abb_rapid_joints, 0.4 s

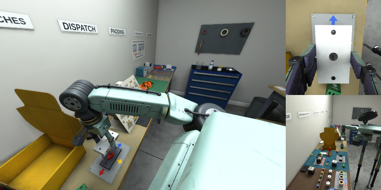R joints 97 108 -61 131 115 -102 111, 510 -163 146, 4 -14 -99, -95 -32 0, 56. Torso joints 620. Base. Camera 215 -68 525, 57 -65 -50, -75 -66 0
MoveAbsJ [97.1,107.7,-60.5,130.8,115.2,-102.3,111.1], vmax, fine, tool0;
g_MoveTo 55.9;
Set_torso [619.8];
Set_base [0.0,0.0,0.0];

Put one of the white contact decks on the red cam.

MoveAbsJ [97.1,107.2,-61.3,131.6,114.4,-101.8,111.5], vmax, fine, tool0;
g_MoveTo 48.3;
